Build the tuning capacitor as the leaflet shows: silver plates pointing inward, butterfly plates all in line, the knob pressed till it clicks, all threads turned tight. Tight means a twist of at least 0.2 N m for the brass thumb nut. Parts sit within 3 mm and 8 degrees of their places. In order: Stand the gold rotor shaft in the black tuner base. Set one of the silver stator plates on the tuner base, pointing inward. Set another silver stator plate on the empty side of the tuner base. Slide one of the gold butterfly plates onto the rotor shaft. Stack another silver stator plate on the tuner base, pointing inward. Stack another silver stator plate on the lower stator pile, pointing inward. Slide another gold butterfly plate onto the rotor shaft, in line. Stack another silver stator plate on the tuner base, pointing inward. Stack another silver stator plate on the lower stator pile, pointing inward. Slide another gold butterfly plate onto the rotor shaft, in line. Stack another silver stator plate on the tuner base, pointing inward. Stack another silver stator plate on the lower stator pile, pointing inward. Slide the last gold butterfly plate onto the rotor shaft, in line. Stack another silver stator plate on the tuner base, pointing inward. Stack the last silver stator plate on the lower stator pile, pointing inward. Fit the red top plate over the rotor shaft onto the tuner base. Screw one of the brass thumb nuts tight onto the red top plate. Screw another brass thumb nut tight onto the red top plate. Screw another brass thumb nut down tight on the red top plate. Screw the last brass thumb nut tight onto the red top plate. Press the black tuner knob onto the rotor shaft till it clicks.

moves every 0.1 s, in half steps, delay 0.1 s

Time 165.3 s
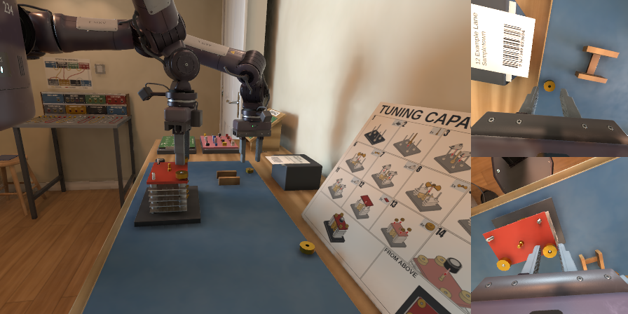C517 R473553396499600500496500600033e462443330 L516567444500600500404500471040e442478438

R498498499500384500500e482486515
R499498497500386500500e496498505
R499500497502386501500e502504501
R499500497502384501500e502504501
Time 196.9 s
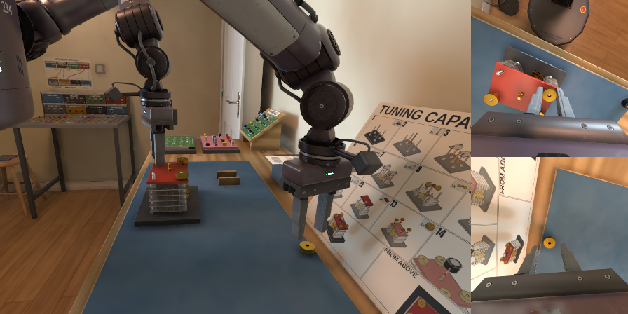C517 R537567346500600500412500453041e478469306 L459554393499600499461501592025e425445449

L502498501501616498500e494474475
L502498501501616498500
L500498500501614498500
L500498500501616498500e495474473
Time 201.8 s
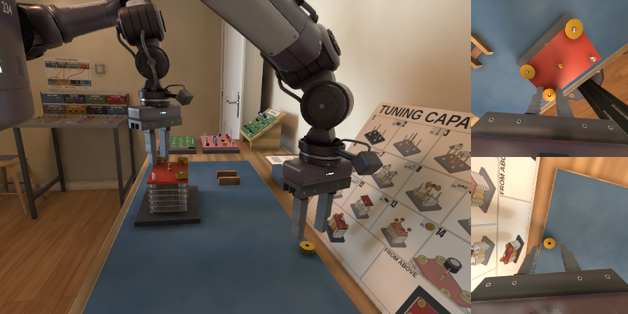C517 R537567345500600500412500453041e478469306 L459553393501600500432500426023e428458455

L497500501500616500500
L499500502500616500500e496478488
L499500502500616500500
L499500502500616500500
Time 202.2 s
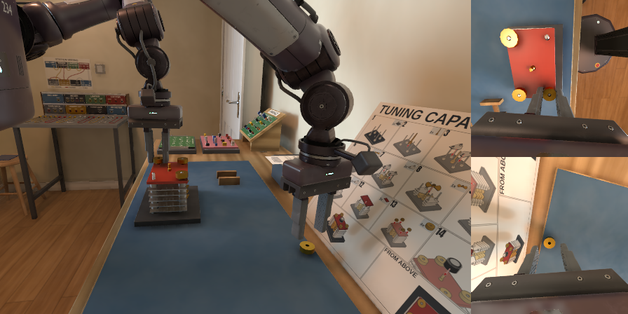C517 R537567345500600500412500453041e478469306 L459554393500600499401500517023e427451452

L499500502500616500500e497478484
L499500502500614500500
L499500502500616500500e496474482
L499500502500616500500
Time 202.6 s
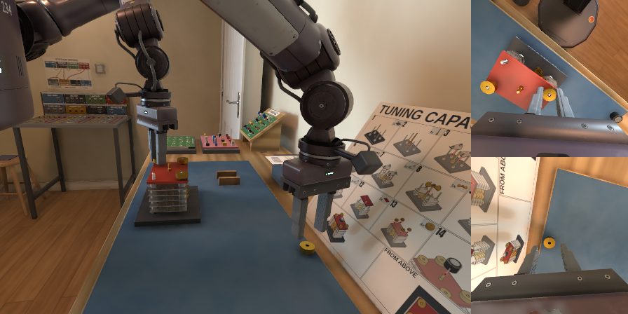C517 R537567345500600500412500453041e478469306 L459554393500600499441500581023e426447450

L499500502500616500500e495474477
L500500500500616500500
L500500500500616500500
L500500500498616499500e494476475
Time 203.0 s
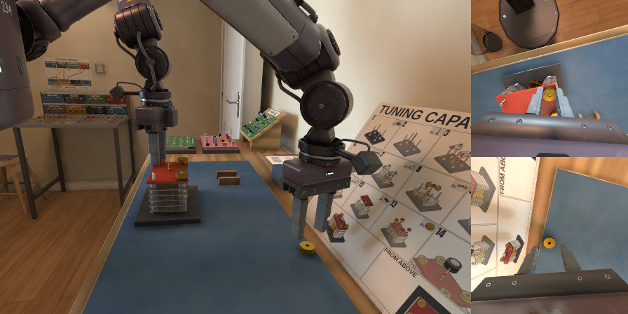C517 R537567345500600500412500453041e478469306 L459554393499600500526500597023e424441446

L500500500498616499500
L500500500500616500500
L500500500500616500500e498488482
L500500500498616499500e500494489
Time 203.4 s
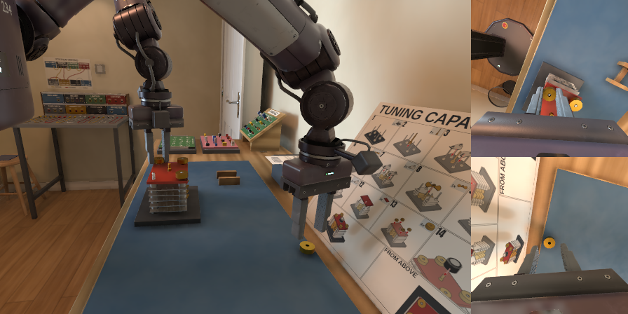C517 R537567345500600500412500453041e478469306 L459554394499600501591500541023e423436440

L498500499498616499500e504504499
L498500499500616500500
L498500499500616500510e503504499
L498500499500616500509
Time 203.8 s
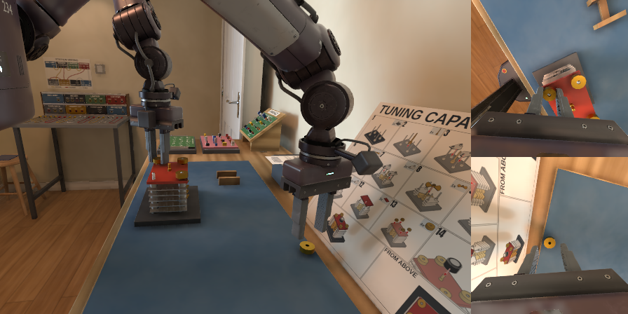C517 R537567346500600500412500453041e478469306 L459554394500600501589500455023e422434438

L498500499500600500500
L498500499500518500500
L498498499500430500500
L497498501500390500500
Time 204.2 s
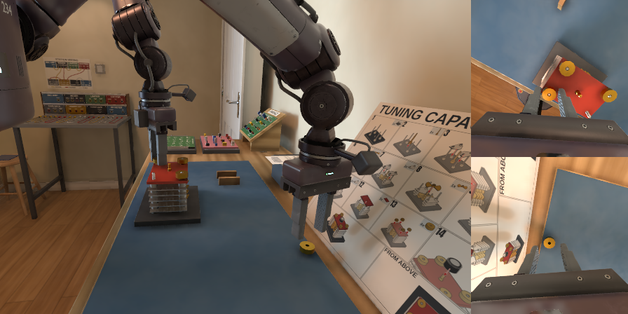C517 R537567345500600500412500453041e478469306 L459554393500600501575501433032e422435439

L497498501500384500500
L497500501500384500500
L497500501500384500500
L496498499500384500500e510524520
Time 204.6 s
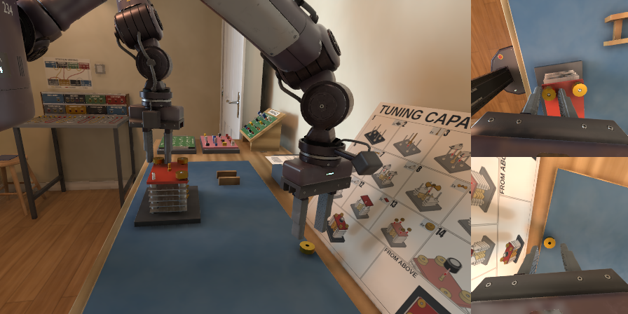C517 R537567346500600500412500453041e478469306 L459554393499600500600501505032e424440444

L496498499500384500500
L497500501501384498500
L497500501501384498500
L497498501500386500500e506524513
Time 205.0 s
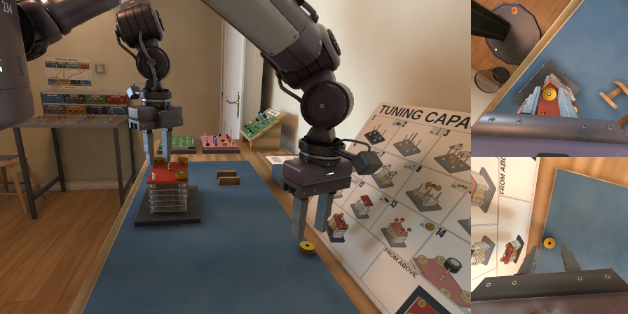C517 R537567345500600500412500453041e478469306 L459554393500600500559500581032e426446449

L498500499500386500500
L498500499500384500500
L498498499500384500500e507524511
L497498501500384500500
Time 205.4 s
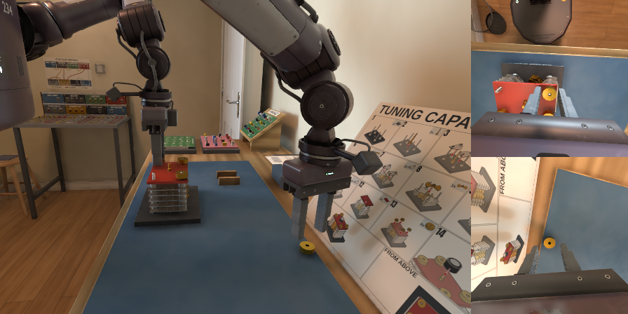C517 R537567345500600500412500453041e478469306 L459554393500600499475501597032e427451452

L497500501500384500500
L498500499500384500500e507526509
L498498499500384500500
L498498499500384500500e505518504
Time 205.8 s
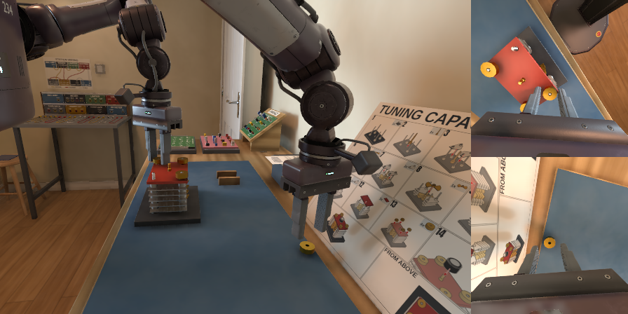C517 R537567346500600500412500453041e478469306 L459554393500600499409501542032e428456455

L497500501500386500500e501498496
L497500501500386500500e501496496
L496498499500384500500e503504499
L496498499500384500500e501498496
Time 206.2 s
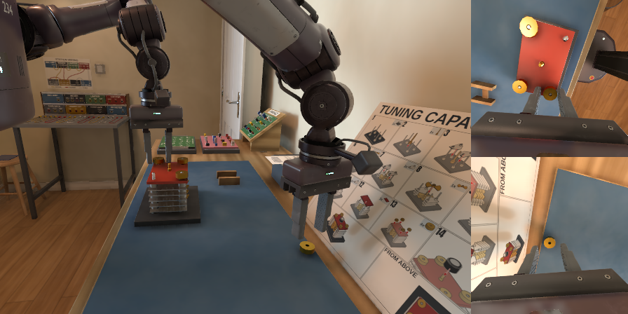C517 R537567345500600500412500453041e478469306 L459554393501600500410501456032e428458455

L497500501500384500468
L497500501500384500500e505516504
L497500501500392500500
L498498499500434500500
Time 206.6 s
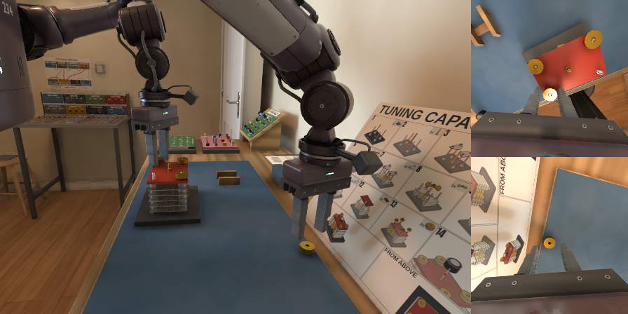C517 R537567345500600500412500453041e478469306 L459554393501600501476501403032e428459456

L497500501500478500500
hold
hold
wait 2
L497498501500550500500e499488496
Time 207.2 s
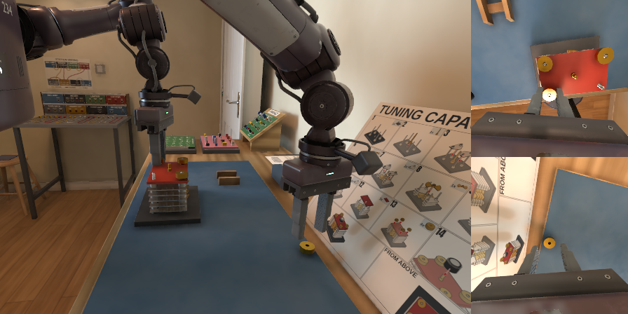C517 R537567345500600500412500453041e478469306 L459554393500600501495501400024e429461456

L497498501500598500500
L497498501500614500500e496478492
L497498501500616500500
L497498501500616500500e495478490
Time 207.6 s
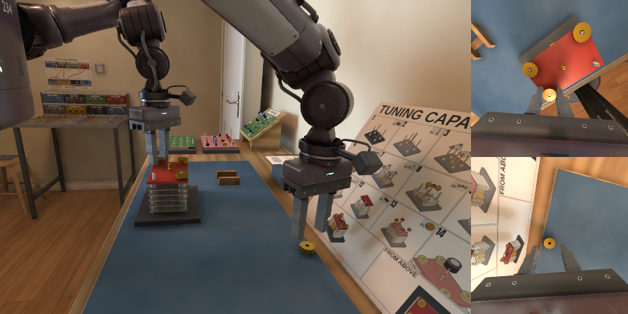C517 R537567345500600500412500453041e478469306 L459554393500600500441500419024e428458455

L497498501500616500500
L499498502500616500500e498480489
L499498502500616500500
L499498502498616499500e495474485
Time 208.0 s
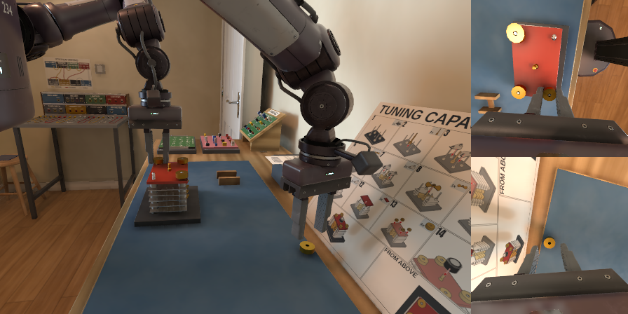C517 R537567345500600500412500453041e478469306 L459554393500600500400500495023e427453453

L499498502498616499500
L499498502501616498500
L499498502501616498500e496476482
L499498502501616498500
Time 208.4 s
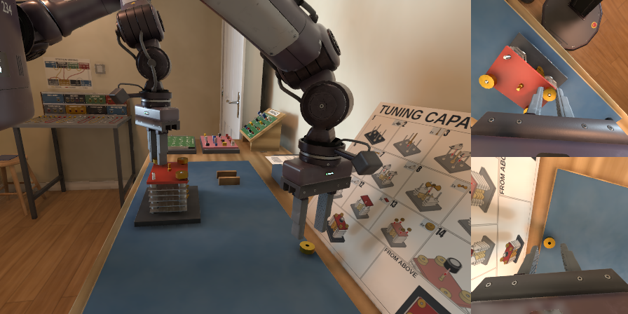C517 R537567345500600500412500453041e478469306 L459554393499600499442500581023e426446449

L500498500499614497500e495474479
L500498500498614499500
L500498500498616499500
L500498500499616497500e492476476
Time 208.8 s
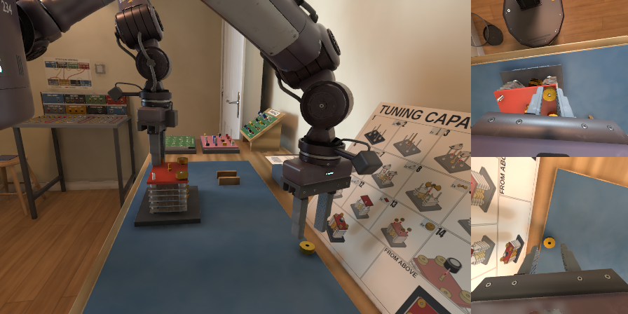C517 R537567346500600500412500453041e478469306 L459554393499600500515500599023e425442446

L500498500498616499500
L500498500498616499500
L500498500498616499500
L500498500498616499500e500492489
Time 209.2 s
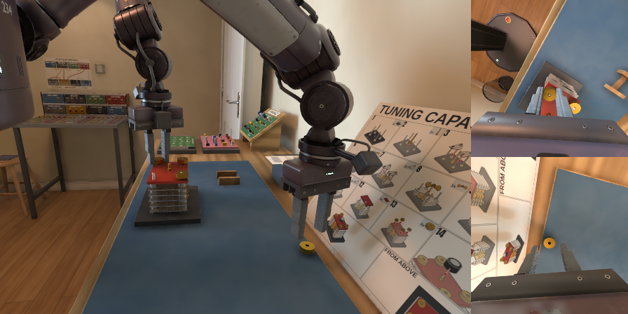C517 R537567345500600500412500453041e478469306 L459554393499600501586500551023e423436440

L498498499498616499500e503506503
L498498499498616499500
L498498499500616500510e504504501
L498498499500616500509
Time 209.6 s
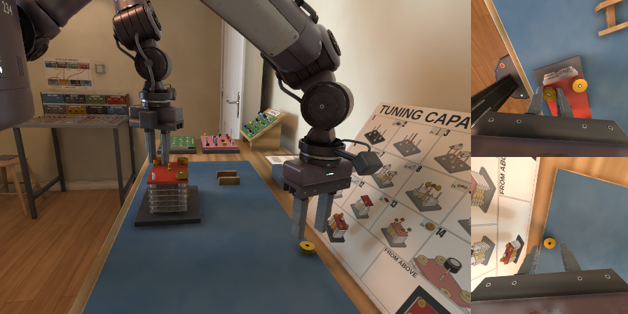C517 R537567346500600500412500453041e478469306 L459554393500600501590500455023e422435439

L498498499500600500500
L498498499500518500500
L496498499500430500500
L497500501500392500500
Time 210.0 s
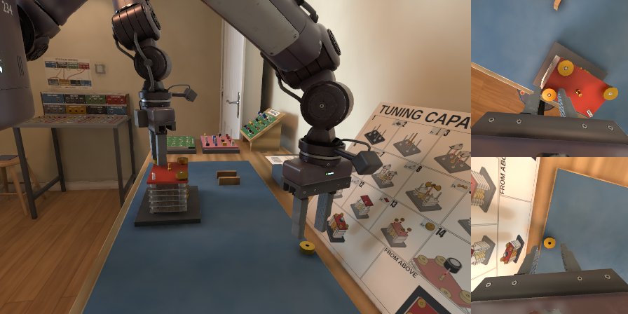C517 R537567345500600500412500453041e478469306 L459554393500600501561501421032e422434438

L499500504498384499500
L497500501498384499500
L496498501500384500500e510526519
L496498499500384500500
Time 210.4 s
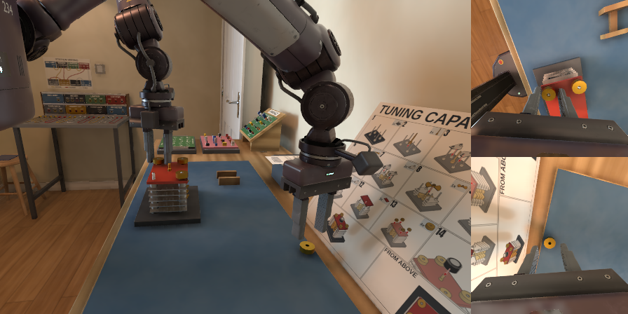C517 R537567346500600500412500453041e478469306 L459554393500600500600500494032e424440444

L498500499500384500500
L497500501500384500500e507524515
L497498501500384500500
L497498501500386500500
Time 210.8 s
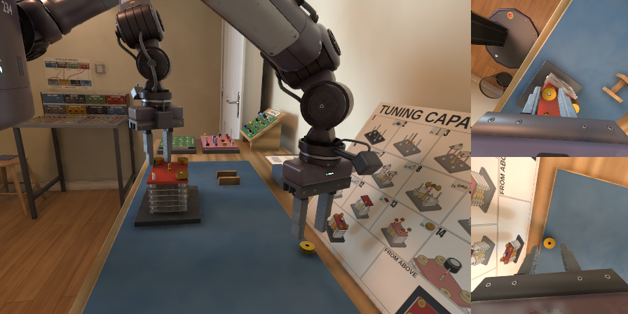C517 R537567345500600500412500453041e478469306 L459554393499600500568501574032e425445449

L498500499500386500500
L498500499500384500500
L498498499500384500500e505520508
L498498499500384500500
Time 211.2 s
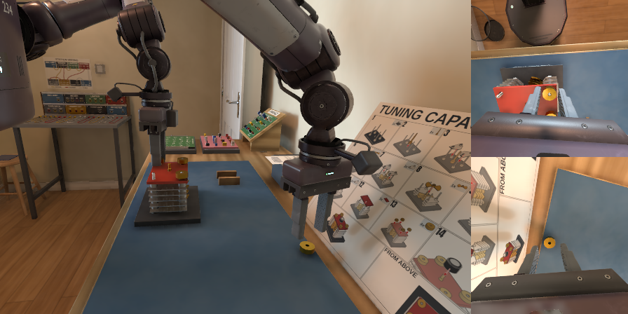C517 R537567346500600500412500453041e478469306 L459554393500600499486501599032e427452453

L497498501500384500500
L497500501500384500500
L498500499500384500500e507522505
L498500499500384500500
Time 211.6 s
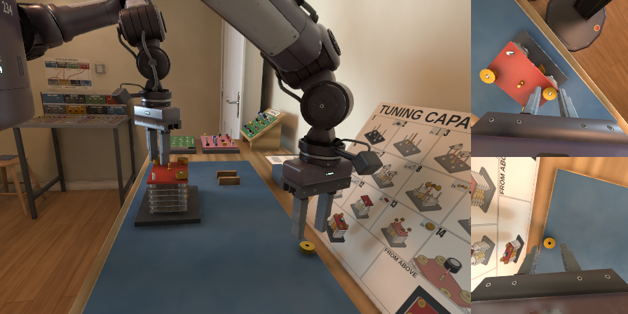C517 R537567345500600500412500453041e478469306 L459554393500600499414501552032e428457455

L498498499500386500500e503502497
L496498501499386502500e501496496
L496498501500384500500e501498496
L497500501500384500500e502496494
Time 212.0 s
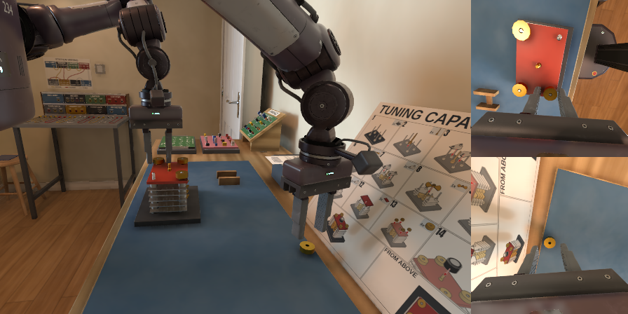C517 R537567346500600500412500453041e478469306 L459554393500600500406500467032e428458456

L497500501500384500468
L498498499500384500500e506518502
L498500499500392500500
L498500499500434500500
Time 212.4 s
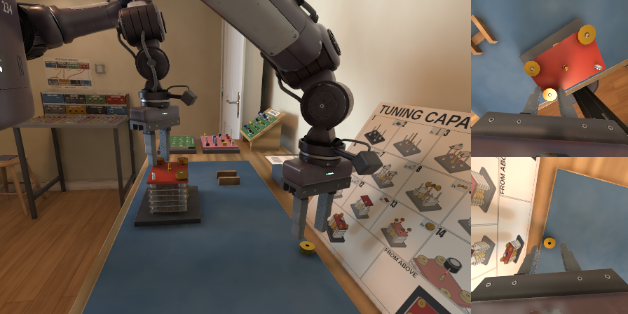C517 R537567345500600500412500453041e478469306 L459554393501600501467501406032e429459456

L497500501500478500500
hold
hold
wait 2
L497500501500548500500e499488497
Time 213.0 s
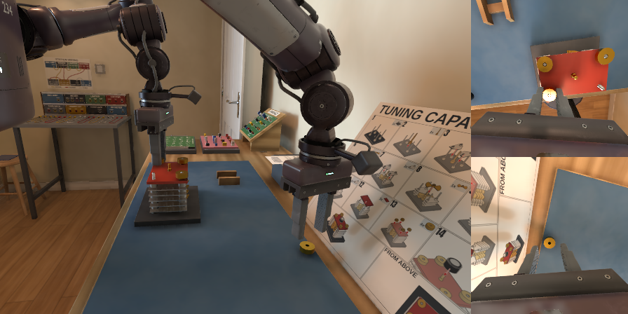C517 R537567345500600500412500453041e478469306 L459554393500600501496501400023e429461456

L497500501500594500500
L497500501500608500500
L497500501500610500500e496480492
L497500501500610500500
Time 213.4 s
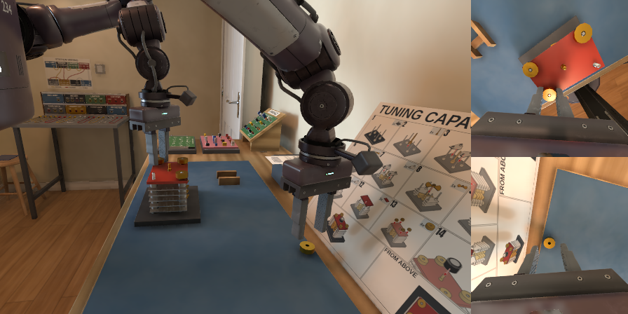C517 R537567345500600500412500453041e478469306 L459554393501600500435501424023e428457455

L497500501500610500500e495478490
L497500501500610500500
L499500502500606500500
L499500502500580500500
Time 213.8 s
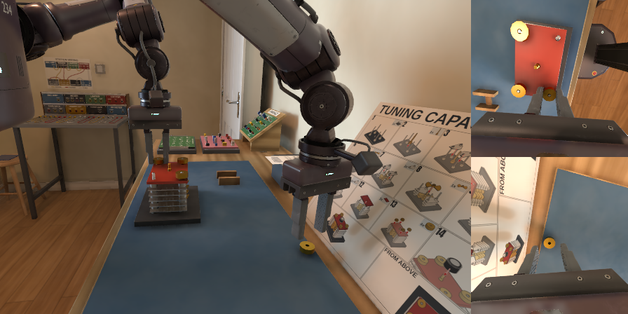C517 R537567345500600500412500453041e478469306 L459554393501600500401501488023e427453453

L499500502500552500500e499488491
L499500502500538500500
L499500502500536500500
L499500502500536500500
